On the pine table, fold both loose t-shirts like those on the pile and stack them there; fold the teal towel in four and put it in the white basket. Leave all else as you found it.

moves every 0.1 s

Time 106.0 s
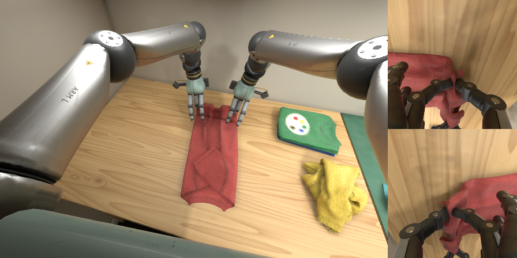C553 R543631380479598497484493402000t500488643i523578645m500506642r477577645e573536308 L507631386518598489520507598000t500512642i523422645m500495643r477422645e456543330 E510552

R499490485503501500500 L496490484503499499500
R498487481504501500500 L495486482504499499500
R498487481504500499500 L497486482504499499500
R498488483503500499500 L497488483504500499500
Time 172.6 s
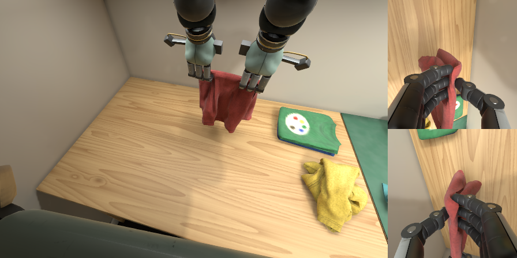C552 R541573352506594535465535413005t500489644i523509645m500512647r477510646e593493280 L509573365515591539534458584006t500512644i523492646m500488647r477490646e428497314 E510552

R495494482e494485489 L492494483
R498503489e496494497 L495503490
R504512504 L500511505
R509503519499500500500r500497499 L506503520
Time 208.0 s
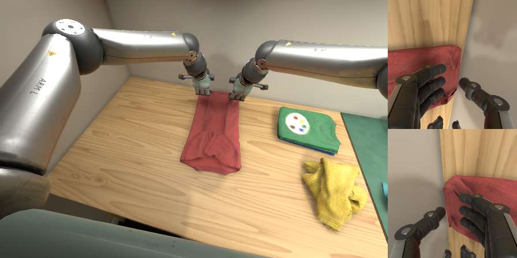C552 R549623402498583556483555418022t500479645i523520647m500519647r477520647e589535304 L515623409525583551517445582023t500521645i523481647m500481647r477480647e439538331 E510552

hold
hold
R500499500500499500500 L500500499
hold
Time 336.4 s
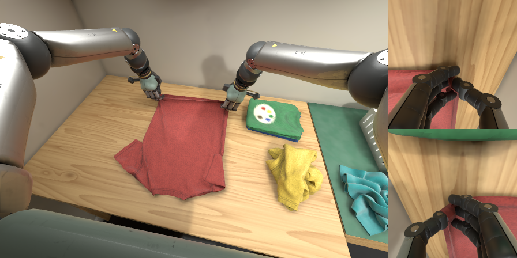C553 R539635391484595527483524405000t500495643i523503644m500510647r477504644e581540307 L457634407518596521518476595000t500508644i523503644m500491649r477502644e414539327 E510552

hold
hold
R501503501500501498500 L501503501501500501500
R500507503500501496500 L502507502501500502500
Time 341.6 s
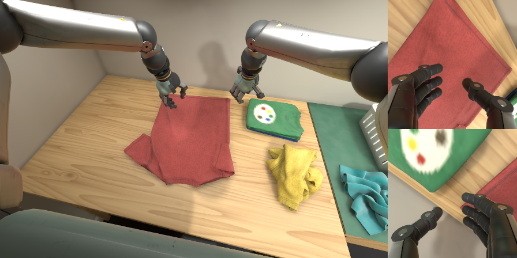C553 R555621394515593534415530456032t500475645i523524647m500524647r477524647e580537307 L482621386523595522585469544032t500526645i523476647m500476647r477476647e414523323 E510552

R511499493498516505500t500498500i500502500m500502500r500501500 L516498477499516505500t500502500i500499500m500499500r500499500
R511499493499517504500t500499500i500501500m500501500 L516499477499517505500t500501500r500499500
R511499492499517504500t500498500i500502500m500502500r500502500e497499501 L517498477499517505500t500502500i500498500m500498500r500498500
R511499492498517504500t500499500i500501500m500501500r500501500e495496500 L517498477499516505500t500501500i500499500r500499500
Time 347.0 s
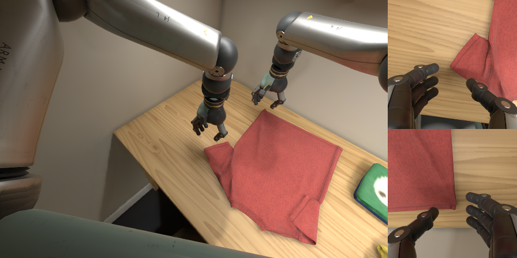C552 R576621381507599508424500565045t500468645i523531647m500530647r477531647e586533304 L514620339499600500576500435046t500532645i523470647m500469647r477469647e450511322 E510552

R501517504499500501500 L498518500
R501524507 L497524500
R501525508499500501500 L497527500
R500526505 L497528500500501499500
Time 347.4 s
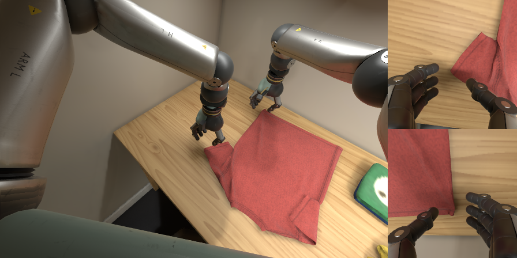C553 R577631384505600506424500565045t500468645i523531647m500530647r477531647e580541307 L513630339499600500576500435046t500532645i523470647m500469647r477469647e452517325 E510552

R500525502500500500500 L498527499
R500524499500500500500 L499524499
R500521498 L499520499501500500500
R500512498 L500511499
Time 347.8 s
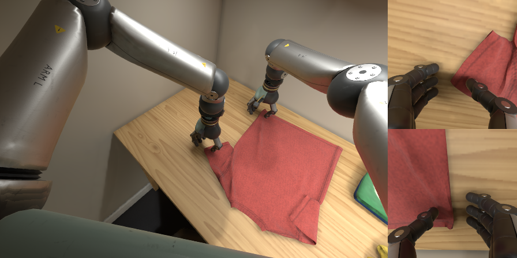C553 R577642385505600505424500565045t500468645i523531647m500530647r477531647e576549309 L512641340500600500576500435046t500532645i523470647m500469647r477469647e453524327 E510552

R500502498500500500500
L499499499
hold
hold
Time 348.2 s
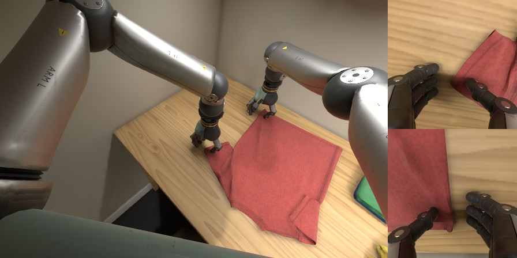C553 R577642385505600505424500565045t500468645i523531647m500530647r477531647e575550309 L512642339500600500576500435046t500532645i523470647m500469647r477469647e453525327 E510552

hold
R500500497 L500500499
R500501496 L500501499
R500503496 L500502499
R500503497500501501500 L500502499
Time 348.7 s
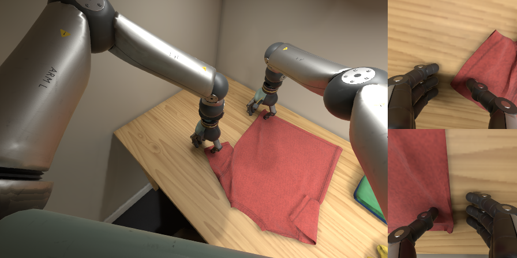C552 R577643385505600505424500565045t500468645i523531647m500530647r477531647e576550309 L513643340500600500576500435046t500532645i523470647m500469647r477469647e454525328 E510552

R500503497 L500503499
L500503500
R500503497t500502499i500499500m500499500r500498499 L500503499t500499500i500501500r500501500
R501503496t500506499i500497500m500497500r500496499 Lt500496499i500503499m500502499r500502499
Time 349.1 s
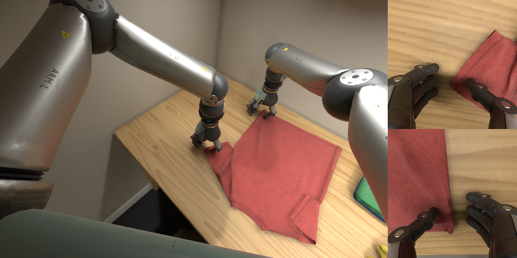C552 R577643385504600505425499566044t500469645i523531646m500530647r477530647e576551309 L513644340501600500576500435044t500531645i523470647m500469647r477470647e454526328 E510552

R502503495t500509498i500495499m500495499r500495499 L501503498t500499500i500502500m500501500r500502500
R502503495t500512497i500493499m500494499r500494499 L502502497t500497500i500504500m500505500r500504500
R502503495t500509498r500495499 L502502497t500497500i500505500r500505500
R502503495t500508498i500492499m500495499r500494499 L502502497t500497501m500504500r500505500
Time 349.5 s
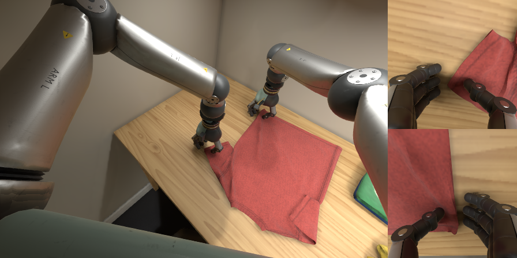C552 R578643384503600506425499566028t500479643i523528645m500525646r477524646e578550309 L514644339501600500576499435036t500527644i523474647m500473646r477474647e454526328 E510552

R503502495i500494500 L502502497t500497501i500505500m500505500r500505500
R503502495t500505499i500493500m500496500r500496500 L502502497t500497501i500504500r500505500
R503502496t500503500m500497500 L502502498t500497501i500505500m500504500r500505500
R503502496t500504500i500494500m500496500r500496500 L502502498t500497501i500504500m500504500r500504500
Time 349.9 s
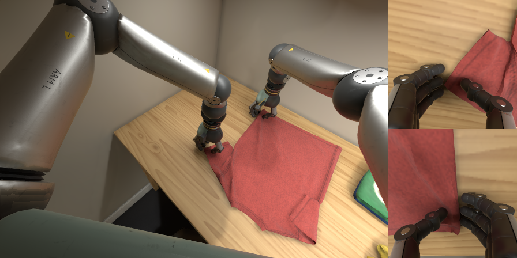C552 R579644384503600505425499566020t500483642i523523645m500521646r477520645e580550308 L515644338501600500576500434028t500523644i523479647m500477646r477479647e455526328 E510552

R503502496t500505499i500494499m500496499 L501502498t500497501i500505500m500504500r500505500
R502502496i500494500m500496499r500496499 L501502497t500497501i500504500m500504500r500504500
R502503495t500504499i500494500m500496499r500496499 L502502497t500497501i500505500m500504500r500505500
R503502495t500503499m500497500 Lt500497501i500504500m500504500r500504500
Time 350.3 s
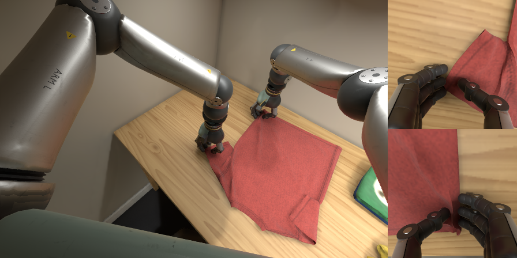C552 R580644383503600505425499566011t500488641i523518645m500516645r477515645e582549308 L516644337501600500576500435018t500517644i523484647m500482646r477484647e456526328 E510552

Rt500503500i500496500m500497500r500497500 L501502498t500497501i500505500m500504500r500505500
R503503496t500503500i500497500 L502502497t500497501i500504500m500504500r500504500
R503503496i500497500m500498500r500498500 L502502497t500496501i500505500m500504500r500505500
R503503496t500503500i500496500m500498500r500498500 L502502498t500497501i500505500m500505500r500505500
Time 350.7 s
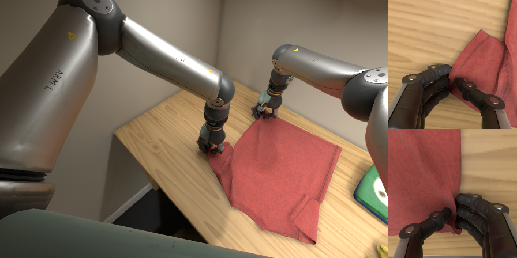C552 R581644382503600505425499566006t500490641i523516644m500514645r477513645e583549307 L517644337500600500576500435010t500513644i523489647m500486646r477489647e457526328 E510552

R503503496m500498500r500498500 L501503498t500496501i500505500m500505500r500505500
Rt500502500i500496501m500498500r500498500 Lt500496501i500505500m500505500r500505500
Rt500502500i500496501m500497500r500497500 L499502499t500496501i500505500m500505500r500505500
Rt500502500 Lt500496500i500505500m500505500r500505500
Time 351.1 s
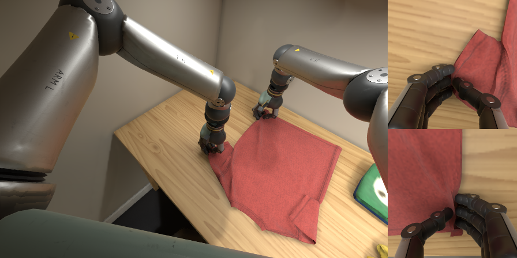C552 R581644382503600505425499566001t500493641i523513645m500512645r477510645e584549307 L517643336501600500576500435001t500509645i523495647m500490647r477495647e457526328 E510552

Rt500503500i500496500m500497500 Lt500501500i500506500m500506500r500506500
Rt500503499i500496500r500498500 Lm500507499
Rt500503499i500496500m500496499r500498500 Lm500508499
Rt500504499r500497500 Lt500498499m500504498
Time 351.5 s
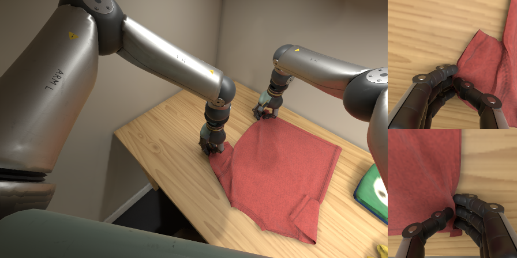C552 R581644382503600505425499566001t500493642i523510644m500511645r477509645e584549307 L517643336500600500576500435000t500510645i523499647m500492648r477499647e457526328 E510552

R501502497i500497500 Lt500493497i500503498m500505497r500503498
Lt500489495i500505497m500507496r500505497
Rt500504498m500495499r500498499 Lt500487495i500505497m500509496r500505497
R500502498t500504498i500498500
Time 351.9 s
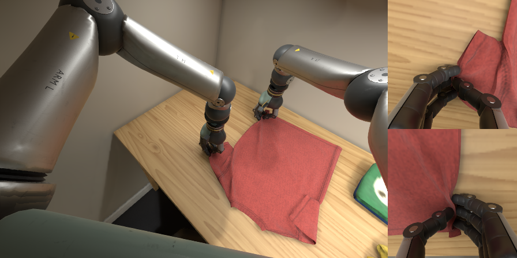C552 R581644382504600505425499566000t500494642i523508644m500512646r477506645e584549307 L517643336500600500576500435000t500508644i523504644m500491648r477504644e457526328 E510552

hold
Rr500499500
hold
hold
hold
Rt500505498m500494499
hold
Ri500499500
hold
hold
Ri500499500r500499500
hold
hold
Ri500499500
Rm500494498
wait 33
R500498498501499499500 L496491501499499500500
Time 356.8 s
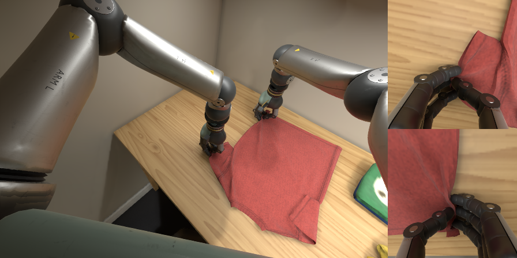C552 R581644382504600505425499566000t500494642i523506644m500511646r477505644e584549307 L517643336500600500576500435000t500508644i523505644m500490648r477505644e457526328 E510552

R501493498 L495480501
R501489497501499500500 L499474499499500499500
R501488496501500501500i500499500 L503474495
R503489495502500502500 L507474493499500499500i500501500
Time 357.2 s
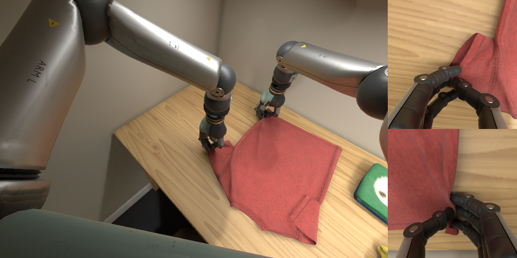C553 R582640381504600507424498565000t500494642i523506644m500511646r477504644e588546305 L517634336501600499576498435000t500507644i523505644m500489648r477505644e454520326 E510552

R504490495t500505498 L509476491r500501500
R505491494501500501500m500493498 L512476489499500499500
R505491493501500502500 L514477487499500499500m500513495
R506491492502500502500 L516477485499500499500
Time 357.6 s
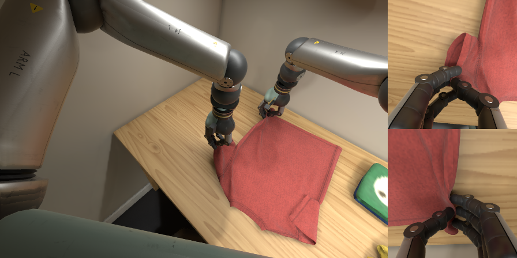C552 R584637379502600509424496565000t500494642i523506645m500511646r477504644e595543302 L521625332502600498576496435000t500506644i523505644m500489649r477505644e455515324 E510552

R507491492502500502500i500499500r500499500 L519478482499500499500
R509492490501500502500t500506498 L522480480499500499500
R510493490501500502500 L524484479499500499500
R510494490502500502500 L526487477498500498500
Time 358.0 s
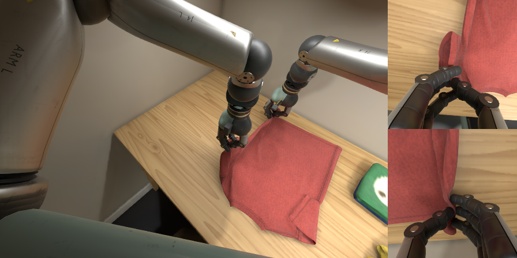C552 R588633375498599512424491565000t500495643i523505645m500511646r477504644e603541297 L532615323504600496576494435000t500505644i523505644m500489649r477506644e460511321 E510552

R511495489502500502500i500499500m500492498r500499500 L528490476
R511496489502500502500t500506497 L528494476499500498500
R510498490501500502500i500498499 L526498476499500498500
R508500491501500502500t500507497m500491497r500499500 L524502477499500498500
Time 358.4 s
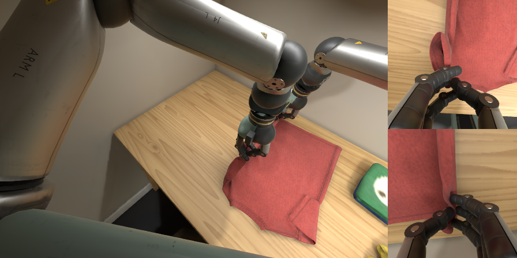C552 R593632371495599514425487564000t500495643i523505645m500511647r477503644e611540291 L544612313506600494576491435000t500505644i523506644m500489649r477506644e469512318 E510552

R506501492502500502500 L522506480499500498500
R506502493502500502500i500499500 L521510481499500498500
R506504493502500502500 L520513482499500498500
R505505493501500502500 L517516484499500498500
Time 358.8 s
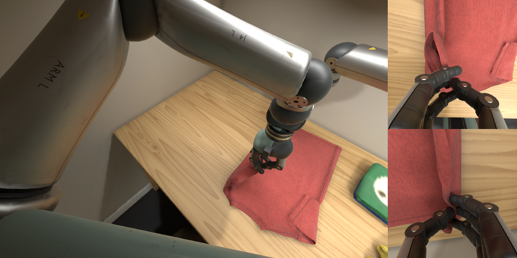C552 R596633369492598517425483564000t500495643i523504644m500512647r477502644e617542286 L554616305509599492575488435000t500505643i523506644m500489649r477506644e478516316 E510552

R505505494501500502500i500499500 L515519485499500498500
R504506495502500502500r500499500 L513520487
R503507495502500502500 L511521488499500499500
R503507496502500502500 L509522490499500498500
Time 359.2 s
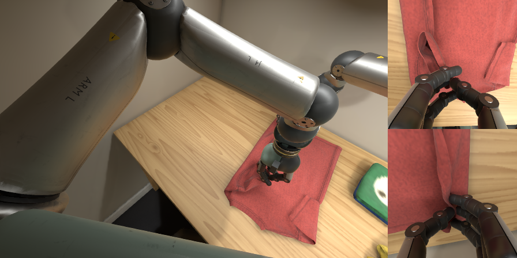C552 R598637367489598519426479564000t500495643i523504645m500512647r477502644e620544283 L560626299510599490575486436000t500505643i523506644m500489649r477506644e485523315 E510552

R502506497 L507522493
R501506498501500501500 L504522494499500499500
R500507498501500502500 L503522496499500499500
R500507498501500502500 L502522497499500498500
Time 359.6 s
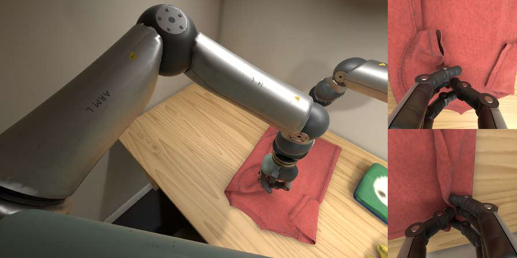C552 R599640366487597521426476563000t500495643i523504645m500512647r477502644e622546281 L563636296512599489575484436000t500505643i523506644m500489649r477506644e488530316 E510552

R500506498502500501500e502502498 L501520498
R499503499 L499512499e505506498
R499500499 Le503499498
hold
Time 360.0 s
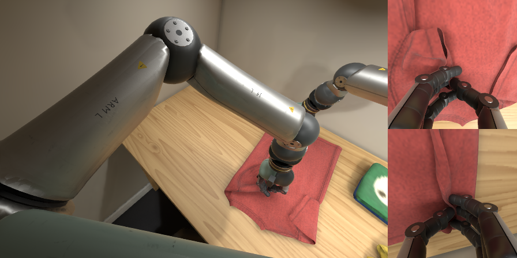C552 R599642366486596523426474563000t500495643i523504645m500512647r477502644e623546281 L563641296513598488575483436000t500505643i523506644m500488649r477506644e489533316 E510552

hold
hold
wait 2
R499499500
L498500500
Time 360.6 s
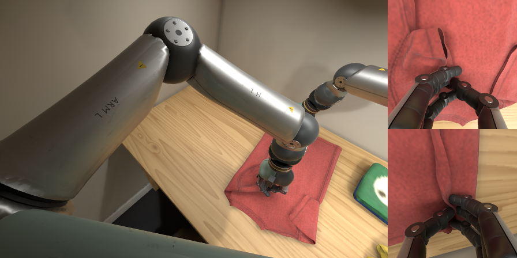C552 R599642366486596523426475563000t500495643i523504645m500512647r477502644e622546281 L563641296513598488575483436000t500504643i523506644m500488649r477506644e489533316 E510552

R498499500
hold
L499499499
hold
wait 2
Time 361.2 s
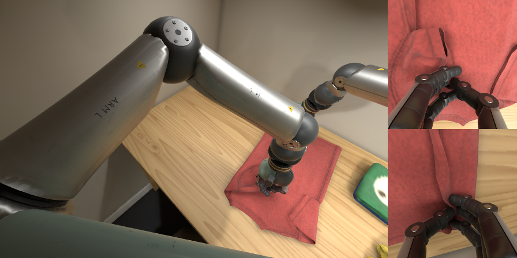C552 R599642366486596522426475563000t500495643i523504645m500512647r477502644e622546281 L563641296513598488575483436000t500504643i523506644m500488649r477506644e489533316 E510552

R502497496 L500498497
R505496493499500501500 L502497496
R507497492 L503497495500500499500
R507498492 L503498495
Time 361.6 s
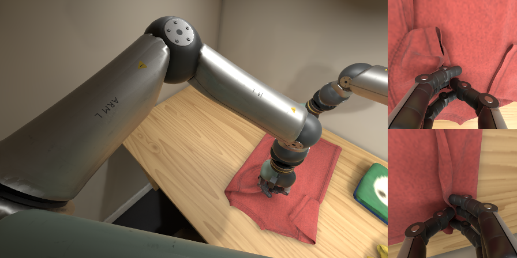C552 R602641364485596522427474563000t500495643i523504645m500512647r477502644e624546279 L564641295514598488575482436000t500504643i523506644m500488649r477506644e489533315 E510552

R503498495t500503498i500502500m500493497r500503500 L502498496499500499500t500497498i500496501m500510496r500496501
R501497498t500498500i500504501m500496498r500505501 L501497498t500499500i500492502m500508497r500492502
R500496498t500491502i500509502m500501500r500511502 L500496499499500499500t500506502i500486503m500503498r500486503
R500496498t500494502i500505502m500499500r500507502 L500497498499501498500t500503502i500491502m500506497r500491502
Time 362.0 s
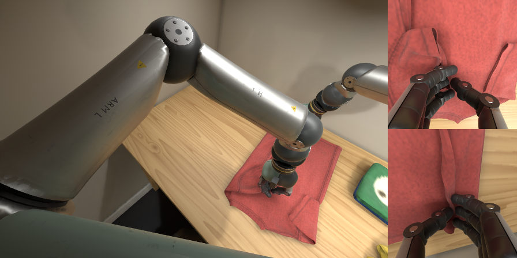C552 R603640363485596522427474563001t500492643i523507645m500511647r477506645e625545277 L565640294514598487575481436000t500506644i523499646m500489649r477499646e489533315 E510552

R501497498t500490502i500506501m500503500r500507501 L501498498t500507502i500491501m500503497r500491501
R501498497t500491501i500507501m500506500r500508501 L501498498t500510501i500492500m500498497r500492500
R504498495t500491500i500508500m500508500r500508500 L504498495499499498500t500514500i500490500m500493498r500490500
R506498493t500494500m500506500 L506498493498499497500i500490500m500490499r500490500
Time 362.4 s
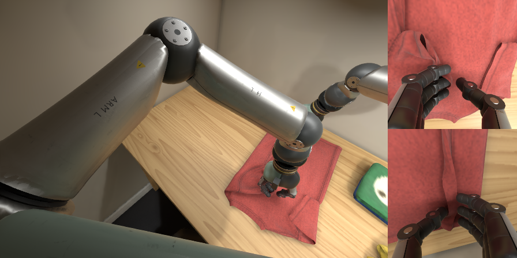C552 R604640361485596522427474563018t500482645i523516647m500517647r477517646e626545276 L567639293517597485574477437013t500517645i523487646m500487645r477487646e489533316 E510552

R508499491 L507498492497500497500t500506499m500492500
R509499490i500502500 L509498491497500496500t500502500m500496501
R510499490 L510499490496500495500
R511498490 L510498490496500495500i500499500r500499500
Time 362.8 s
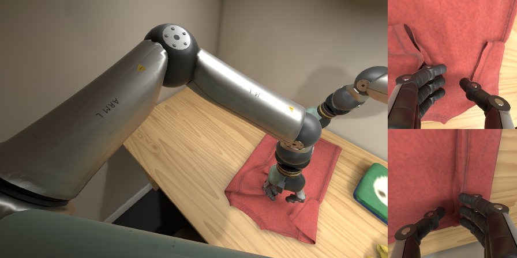C552 R609640357485596522427474563022t500479645i523519647m500519647r477518646e629545272 L571639289523595480572470438023t500521645i523482646m500481646r477482646e488536317 E510552

R510496490 L509496490496500496500
R509493490t500499500i500502500m500502500r500502500 L509493490497500496500t500501500i500498500m500498500r500498500
R508485491t500498500 L506487493i500498500r500498500
R506476493 L502479496
